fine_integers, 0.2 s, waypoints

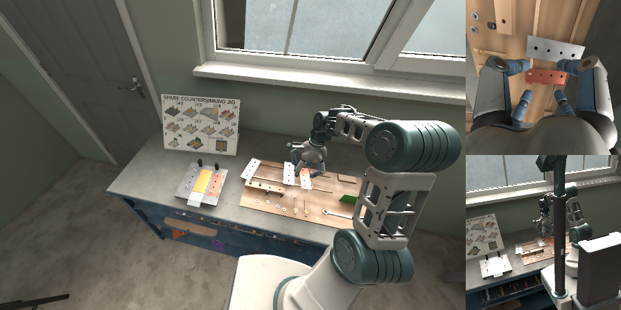R 560 -16 104, 0 1 -100, 82 -57 0, 74, tips 0 -47 158, 47 0 158, 0 47 158, -47 0 158. Base. Camera 17 181 728, 65 16 -74, 24 -97 0
56016,-1591,10431,-27767,-14535,-75,7445,0,-4675,15765,4661,0,15769,0,4670,15761,-4695,0,15762,0,0,0

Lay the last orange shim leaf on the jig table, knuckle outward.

56979,-4251,9522,-28335,-13595,-46,7396,0,-4598,15769,4635,0,15780,0,4645,15821,-4659,0,15757,0,0,2
